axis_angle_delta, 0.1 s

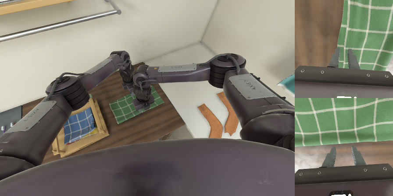R 423 -32 837, 0 -1 -100, 34 -94 0, 40. L 562 36 817, -2 -1 -100, -94 -34 2, 20. Base. Head -8 60. Camera 123 -10 1498, 49 -7 -87, -14 -99 0

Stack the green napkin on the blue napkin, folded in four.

right position: 0.0 0.0 0.0
left position: -0.1 0.2 0.0; rotation: -0.43 -0.86 0.29 0.1
